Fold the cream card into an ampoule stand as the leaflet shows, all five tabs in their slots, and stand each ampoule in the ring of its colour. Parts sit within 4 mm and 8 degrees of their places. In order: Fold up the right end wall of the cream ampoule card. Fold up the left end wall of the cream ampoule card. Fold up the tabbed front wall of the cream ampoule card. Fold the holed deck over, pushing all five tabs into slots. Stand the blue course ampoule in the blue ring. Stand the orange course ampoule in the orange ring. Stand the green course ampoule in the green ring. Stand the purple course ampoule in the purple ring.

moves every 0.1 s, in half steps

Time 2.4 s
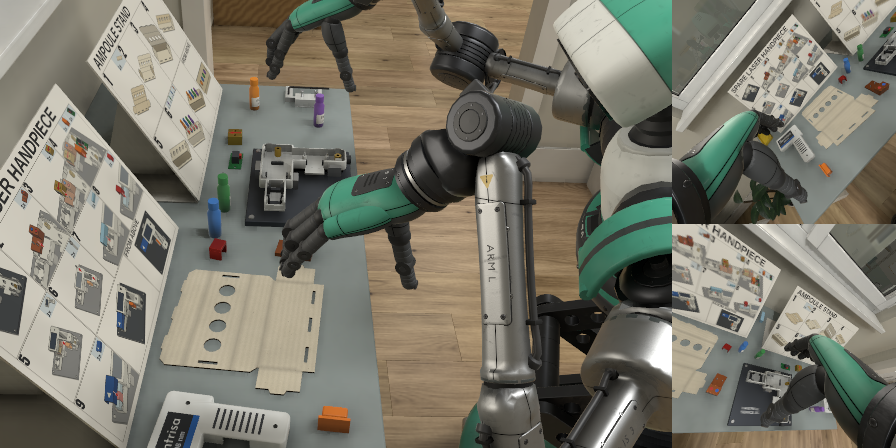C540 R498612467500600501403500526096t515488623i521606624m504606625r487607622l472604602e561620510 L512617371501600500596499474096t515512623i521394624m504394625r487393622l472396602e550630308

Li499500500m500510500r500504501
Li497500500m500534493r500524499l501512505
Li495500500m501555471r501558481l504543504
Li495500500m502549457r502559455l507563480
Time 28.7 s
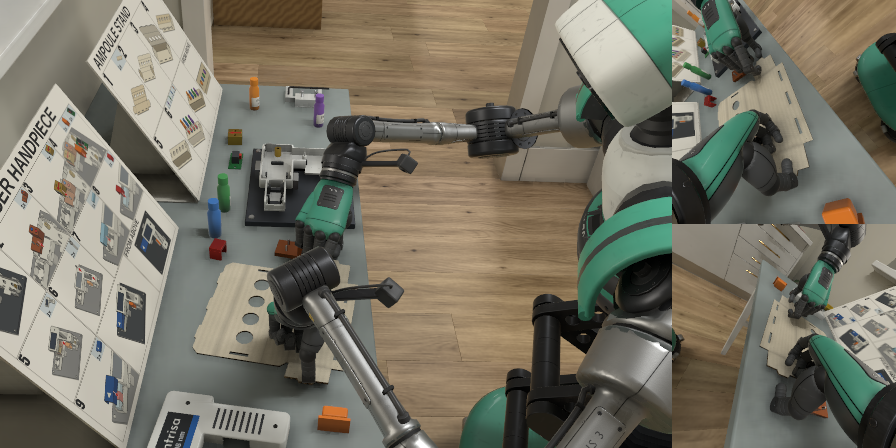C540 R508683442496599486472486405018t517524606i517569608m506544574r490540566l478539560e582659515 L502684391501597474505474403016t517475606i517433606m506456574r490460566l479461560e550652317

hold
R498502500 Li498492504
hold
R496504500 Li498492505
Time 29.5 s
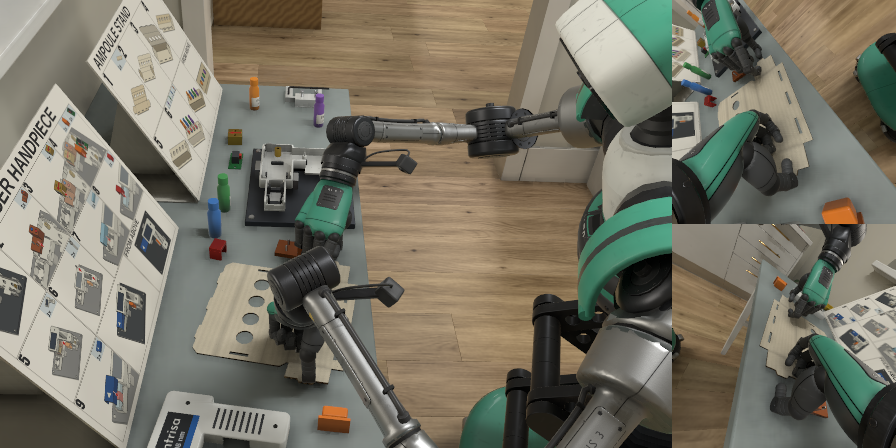C540 R508683443496599486472486405018t517524606i517569608m506544574r490540566l478539560e582660515 L502684391501597474505474404016t517475606i517432607m506456574r490460566l479461560e550651317

R497502492502500500500
R497502482506502498500
R496500476514502495500 L500516496i498489505
R497498480524502492500
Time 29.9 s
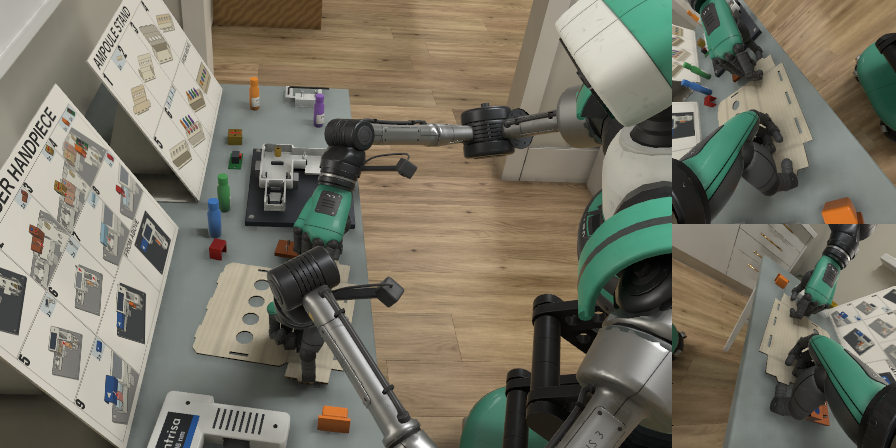C540 R508683440498600493470493405019t517524606i517570608m506544574r490540566l478539560e579659514 L502684390501597474505474404016t517475606i517432607m506456574r490460566l479461560e550651317

R495496484529500492500
R497494484533500490500
R497494480533500490500 Li498488505
R494496476531500490500t500501500i500499500
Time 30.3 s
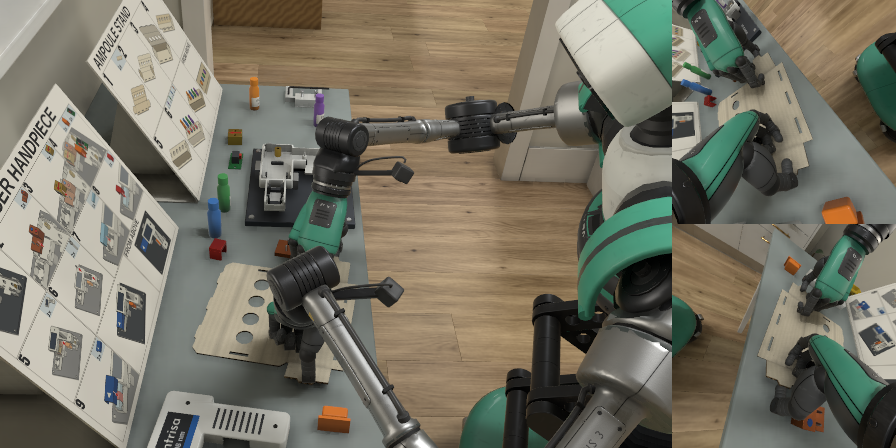C540 R508682437505599516470517406019t517524607i517570608m506544574r490540566l478539560e570653508 L502684390501597474505474404016t517475606i517432607m506456574r490460566l479461560e550651317

R494498474524500492500 Li497488506
R496500472518500495500t500502499
R496500472i500501500 Li497488506
R494500472
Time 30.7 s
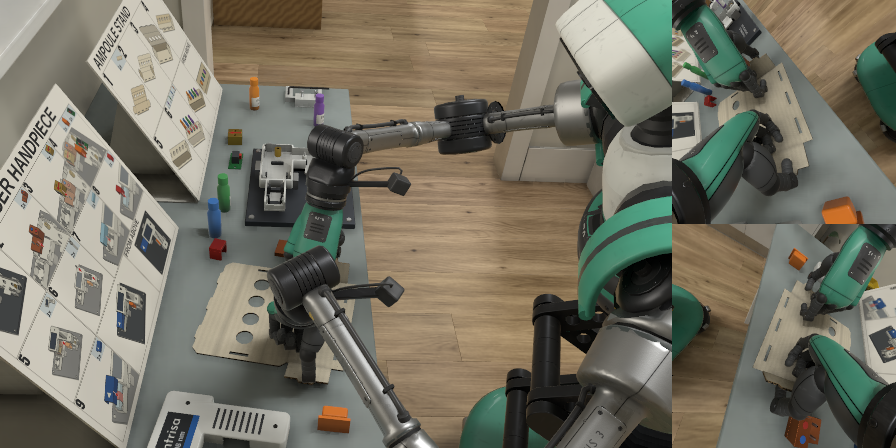C540 R507681433508596526471527408018t517523607i517569607m506544574r490540566l478539560e564649501 L502683390501597474505474404016t517475606i517432608m506456574r490460566l479461560e550651317

R494498474494500502500i500502500 L500518498i497487505
R494496474486500505500t501502499
R494496476480500505500
R496496478478500506500
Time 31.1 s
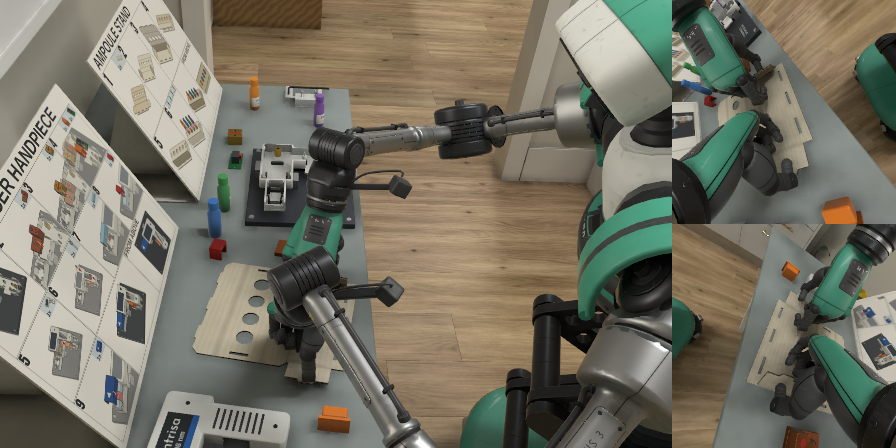C540 R506680428505598517470517406018t517524607i517570607m506544574r490540566l478539560e564651500 L502683390501597474505474404016t517475606i517432608m506456574r490460566l479461560e550651317

R496498478476500508500t500502499i500499500 Li497486505
R497502480476500508500t500502499
R495506486476500508500
R495512490476500506500
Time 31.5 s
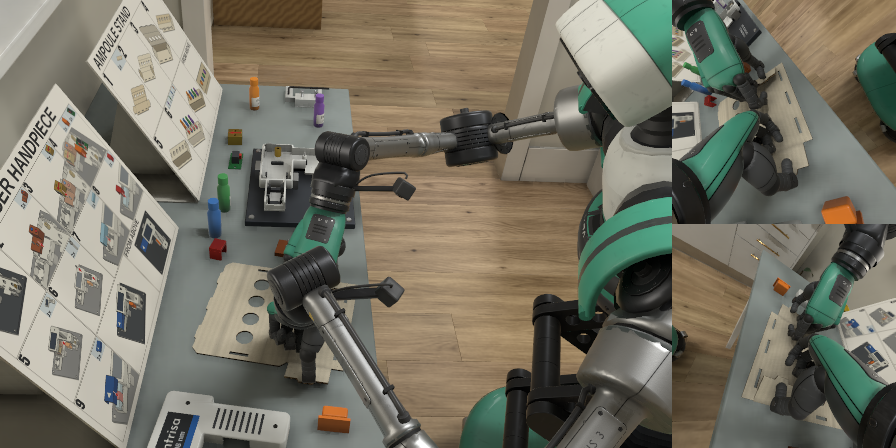C540 R506680424500600500470500405017t517525606i517569607m506544574r490540566l478539560e568655501 L502683390501597474505474404016t517475606i517431608m506456574r490460566l479461560e550651317

R498514494480500505500 Li497486505
R498512498486500503500e515512511
R498508500t501501501
R498506500498500500500
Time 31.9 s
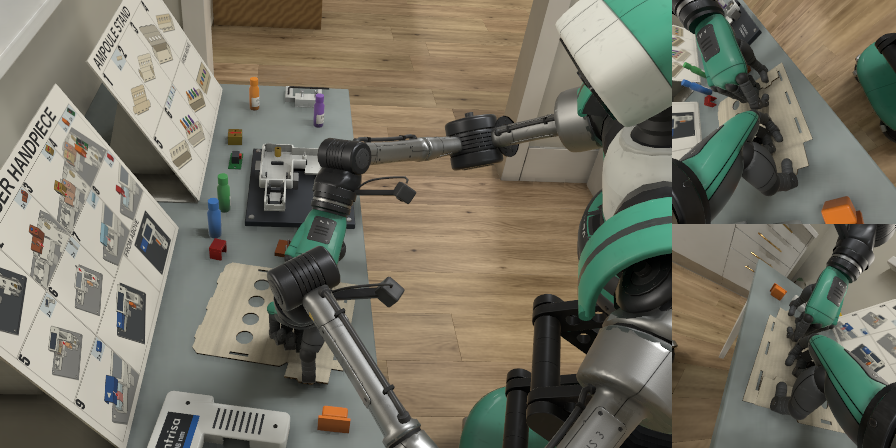C540 R506682423497600492470492405016t517526606i517569607m506544574r490540566l478539560e571658503 L502683390501597474505474404016t517475606i517431608m506456574r490460566l479461560e550651317

Li497485505
Rt500500501
Rt500499501
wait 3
Rt501498501
Li497485505
Rt501498502
hold
hold
Rt501498501
hold
Rt501497501
hold
hold
Li497484505
Rt500498502
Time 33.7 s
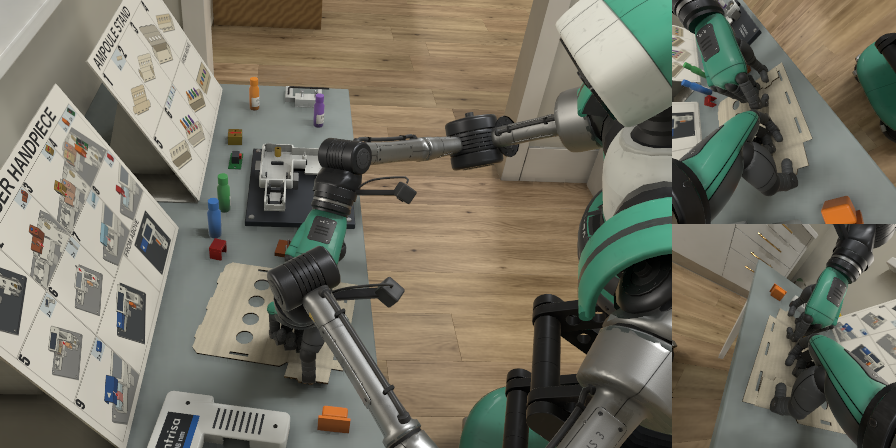C540 R506682422497600492470491405018t517524606i517569607m506544574r490540566l478539560e571658503 L502683390501597474505474404017t517475606i517431608m506456574r490460566l479461560e550651317

R498502502502500498500
R498498504506500498500
R497494508510500497500t500498501
R497490512512500495500
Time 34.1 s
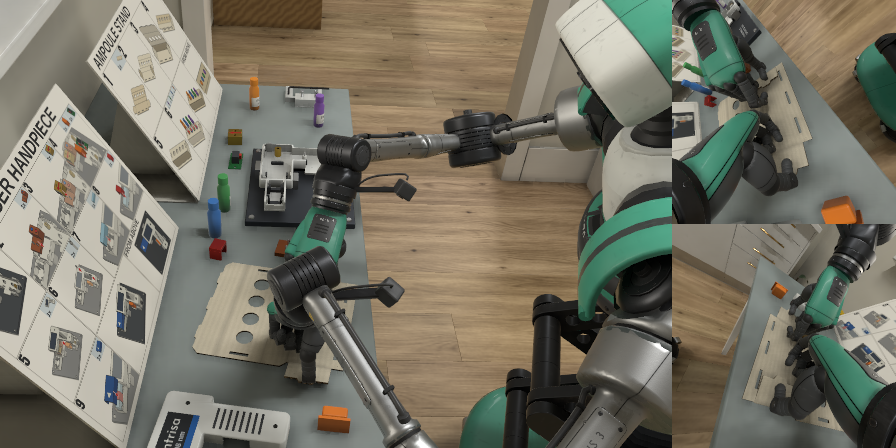C540 R506681424499600497470496405019t517523608i517569607m506544574r490540566l478539560e570657503 L502683390501597474505474404017t517475606i517431608m506456574r490460566l479461560e550651317

R499490516510500495500
R501492518
R499492520502500500500t500500499
R499494520504500500500
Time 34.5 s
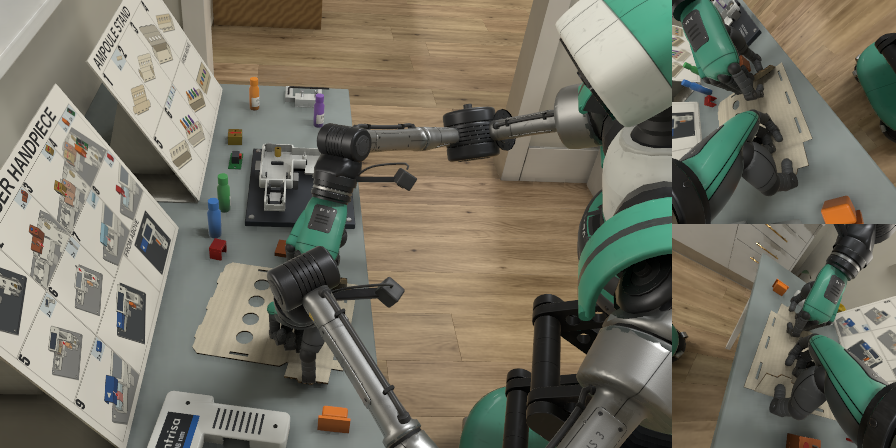C540 R506679428500600500470500405019t517523607i517569607m506544574r490540566l478539560e569655505 L502683390501597474505474404017t517475606i517431608m506456574r490460566l479461560e550651317

R499496520t500501499
R501498516498500498500t500502499
R499498514
R499498512498500500500t500501500
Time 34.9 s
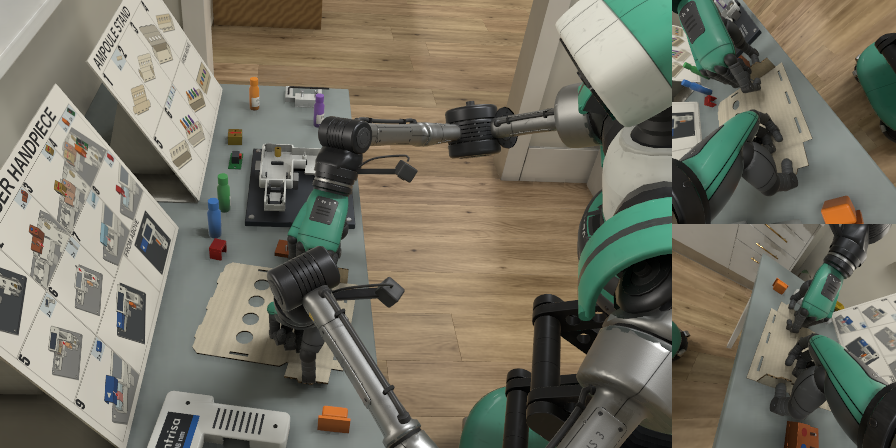C540 R507678431500600500470500405018t517524606i517569607m506544574r490540566l478539560e570655507 L502683390501597474505474404017t517475606i517431608m506456574r490460566l479461560e550651317

R499498510
R499498508
R498498506
hold
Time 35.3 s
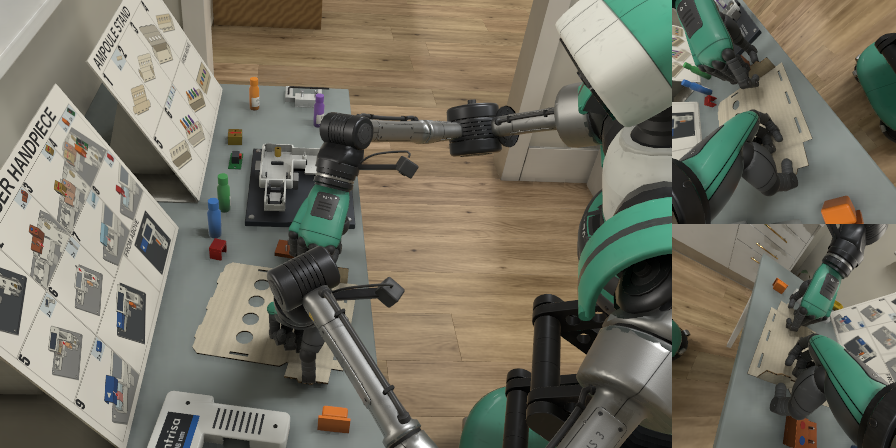C540 R507677432500600500470500405018t517524606i517569607m506544574r490540566l478539560e571654508 L502683390501597474505474404017t517475606i517431608m506456574r490460566l479461560e550651317

hold
R496502500
Li497485505
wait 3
R497500510506500498500
R495500520512500495500
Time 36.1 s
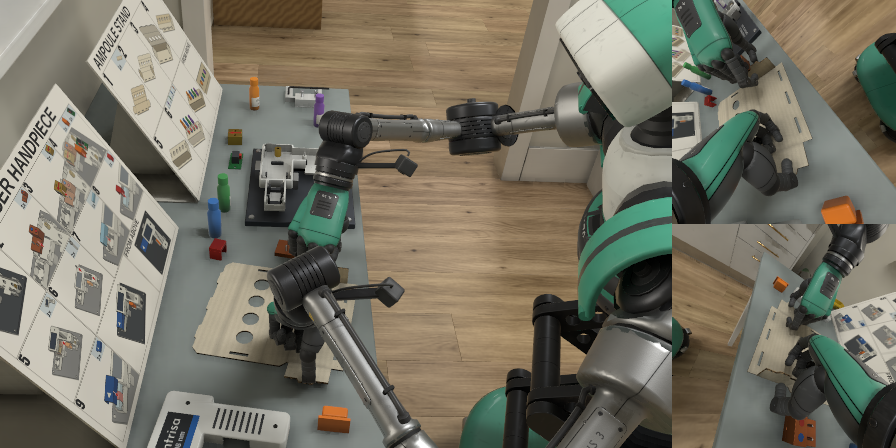C540 R507677433500600501470501405018t517524606i517569607m506544574r490540566l478539560e571654508 L502683390501597474505474404017t517475606i517431608m506456574r490460566l479461560e550651317

R496502524514500495500
R500504524514500495500
R502506522
R499504516
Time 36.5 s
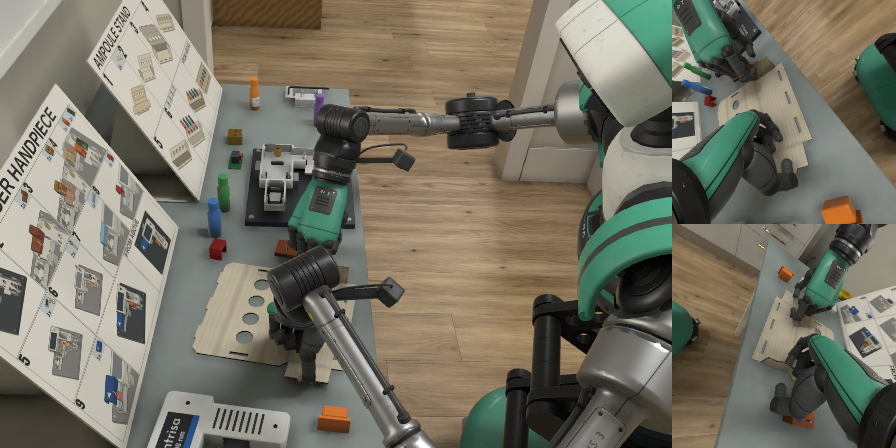C540 R507677438503599510470510405018t517524606i517569607m506544574r490540566l478539560e570652509 L502683390501597474505474404017t517475606i517431608m506456574r490460566l479461560e550651317

R498502502498500500500
R495498488496500500500
R494498476488500503500
R494498474482500505500
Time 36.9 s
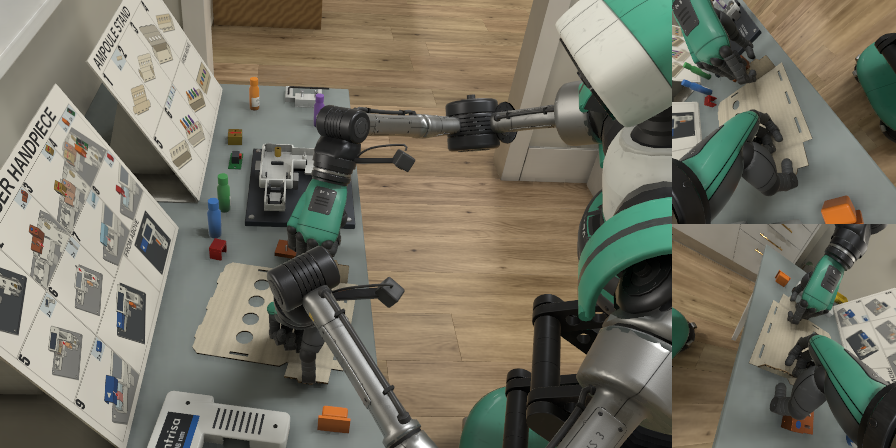C540 R506676435501600504470505405018t517524606i517569607m506544574r490540566l478539560e570652508 L502683390501597474505474404017t517475606i517431608m506456574r490460566l479461560e550651317

R496504476486500505500
R495504480
R497506484
R495502490
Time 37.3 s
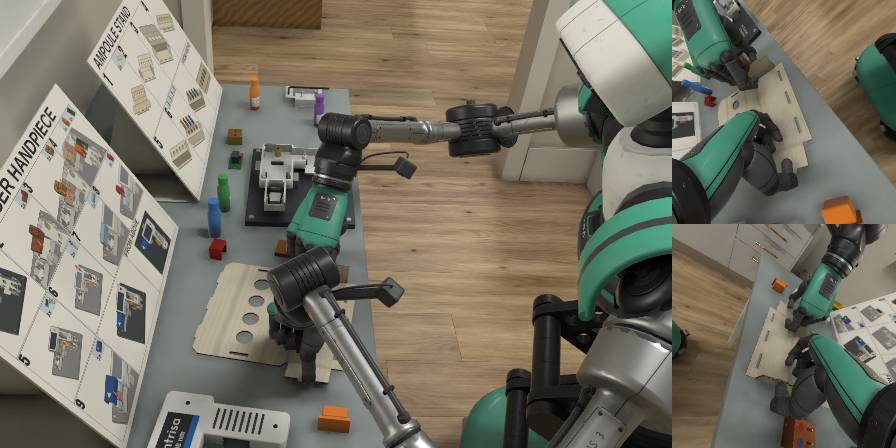C540 R506677431500600500470500405018t517524606i517569607m506544574r490540566l478539560e570654507 L502683390501597474505474404017t517475606i517431608m506456574r490460566l479461560e550651317

hold
R498502500
hold
hold
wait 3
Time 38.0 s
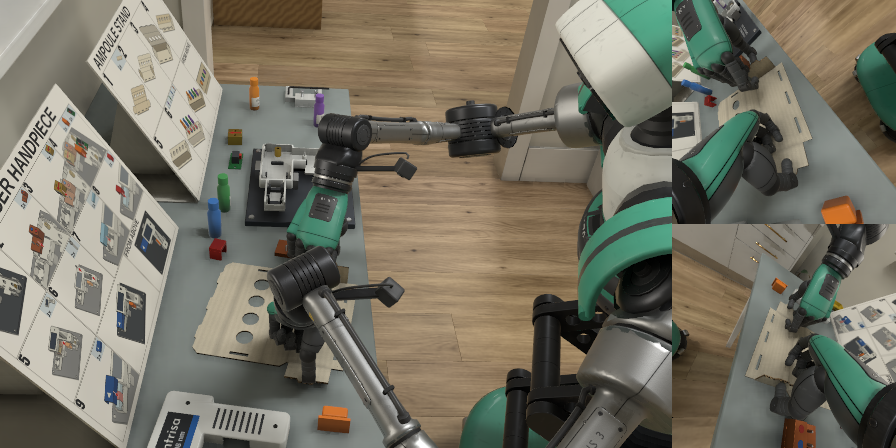C540 R506677431500600500470500405018t517524606i517569607m506544574r490540566l478539560e570654507 L502683390501597474505474404017t517475606i517431608m506456574r490460566l479461560e550651317

R496498504
R496494506t499497500i499503500
R498478506502500498500
R500464504504500498500 L500516500
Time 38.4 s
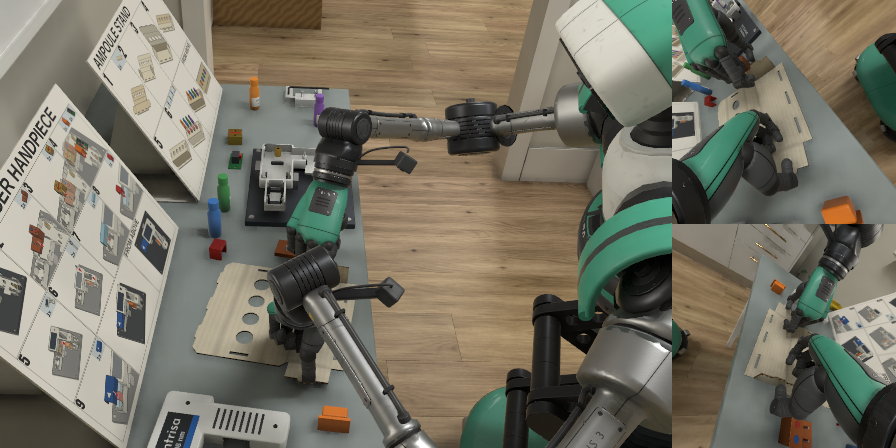C540 R506674432500600501470501405021t516522606i517572608m506544574r490540566l478539560e570654507 L502683390501597474505474404017t517475606i517431608m506456574r490460566l479461560e550651317

R502458500504504498500t500496500i500504500 L500504500
R504462498504508498500t500497500i500503500 L500492498498500498500
R510474493504516498500t499494501i499506500 L497482486512502499500
R515486487502522498500t499497500i499503500 L494480472528502502500i499493502
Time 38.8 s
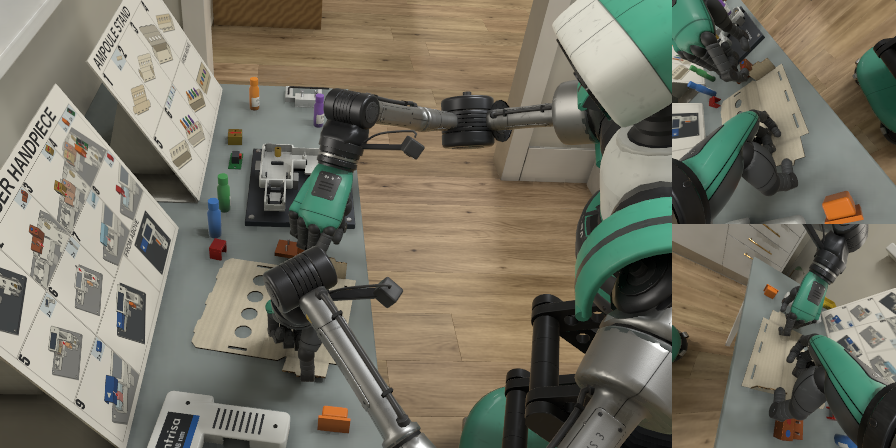C540 R508667432502600504462504408029t516517607i516577608m506544574r490540566l478539560e568650507 L502681389501598479504479402024t517475606i514417613m506456574r490460566l479461560e551651316

R521496482502526498500t499494505i499506505 L493486464534502502500i501504499
R523498482502528498500t500498501i500502501 L496498468534502502500i502512496
R521500484502528498500t499494508i499506508 L496510478532500502500i502512495
R519498485502528498500t500497504i500503504e500498502 L499518486530500500500i501508496
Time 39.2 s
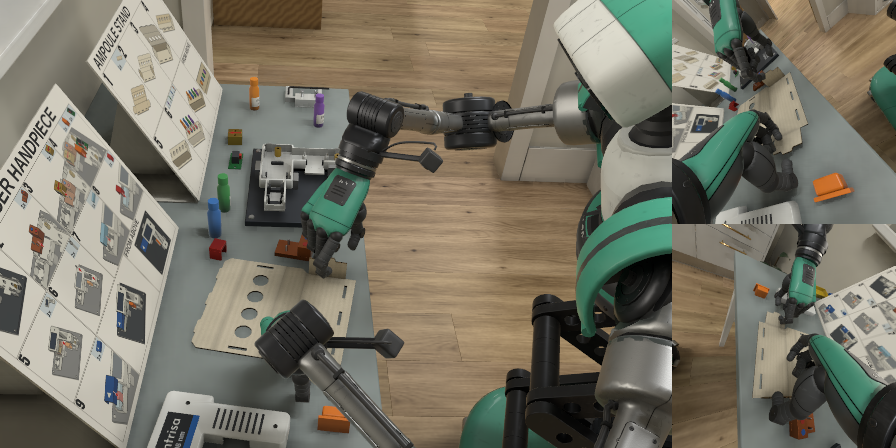C540 R512666428504600504445505417037t515512613i515583614m506544574r490540566l478539560e569651508 L501681384499600503504503400018t517476606i517428608m506456574r490460566l479461560e561648307

R519498483502526498500t500493509i500506510e498496500 L500522494524500500500e529500484
R519496483502526498500t500497505i500501502 L500522496516500501500
R519498483500528498500t500496507i500506509 L500516500508500501500i500501500
R519498483502528498500t500499503i500502502 L500508502504500500500
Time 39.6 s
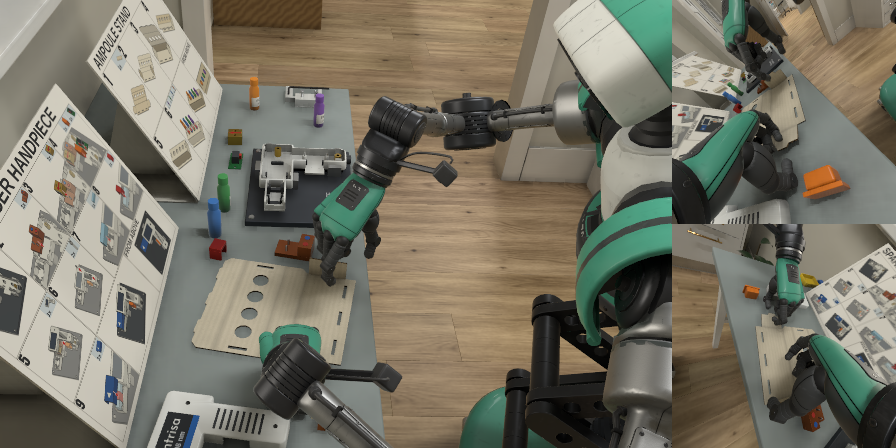C540 R516666425506600504429507430046t515506621i515589623m506544574r490540566l478539560e568651507 L501684384499599514504514401017t517475606i517430607m506456574r490460566l479461560e566648305

R521498482502528498500t500495505i500506505
R519496483502528498500t500498503i500501502
R519498483502526498500t501494502i500506502 Li500500501
R519498483502526498500t502498500i500500501
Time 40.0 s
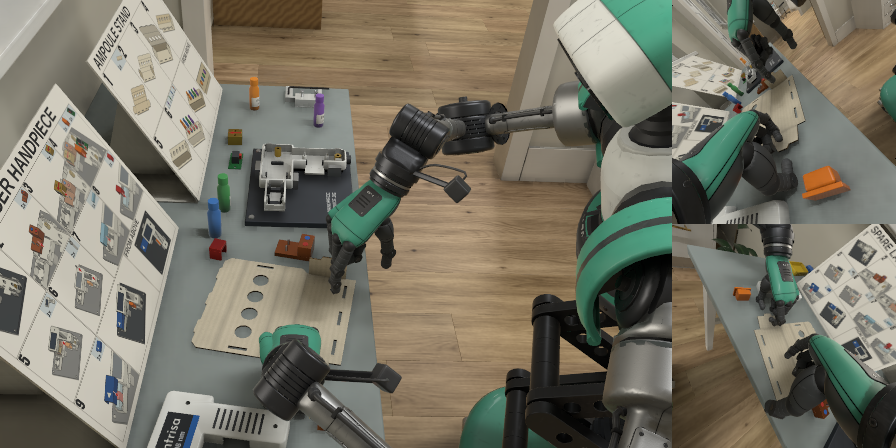C540 R520665421508600504417509445052t516502624i515594625m506544574r490540566l478539560e567651504 L501684384499599514504514401017t517475606i517431608m506456574r490460566l479461560e566648305

R521496484502528498500t499493500i500505500
R521496484502528500500t499498500i500501500
R519500483502528500500t498493500i500506500
R519508483502526498500t500497500i500503500 Li500499500
